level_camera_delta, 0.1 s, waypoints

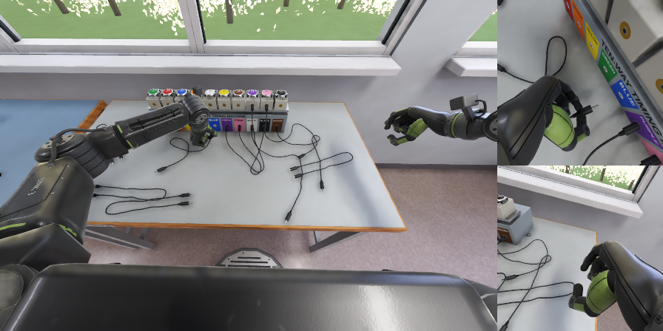R 421 368 367, -40 90 15, 19 -8 98, 13, tips 17 27 106, 17 67 108, 6 43 74, -10 40 66, -21 39 60. L -158 518 494, 48 83 30, 88 -48 -8, 1, tips 18 -34 106, 19 -56 108, 6 -45 63, -10 -43 56, -22 -41 51. Base. Head 1 56. Camera 559, 0 83 56, 100 0 0

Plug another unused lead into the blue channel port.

R500500500500500500501t499500500i500500500m501500500r500500500l500500500 L507505511500493498499t501484491i504517488m500500500r500500500l500500500 B500500500 E500498
